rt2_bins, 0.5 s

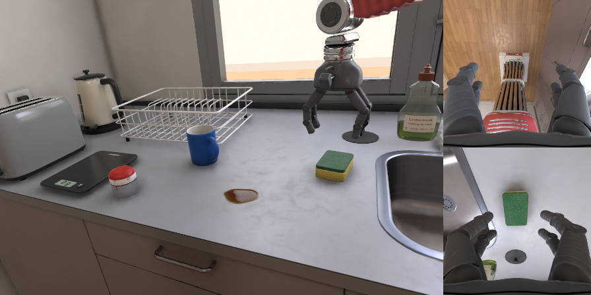R 304 -749 113, 0 0 -100, 98 -18 0, 79, tips 18 -48 147, 18 48 147, -18 48 147, -18 -47 147. L 469 -40 285, 0 0 -100, 0 -100 0, 126, tips 18 74 147, 18 -74 147, -18 -74 147, -18 74 147. Camera 255 -92 357, 42 -81 -40, -90 -42 -11

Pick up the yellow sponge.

0 126 128 90 128 128 126 94 128 128 128 128 128 128 128 128 128 128 128 128 128 128 128 128 128 128 0 128 128 128 128 128 128 128 128 128 128 128 128
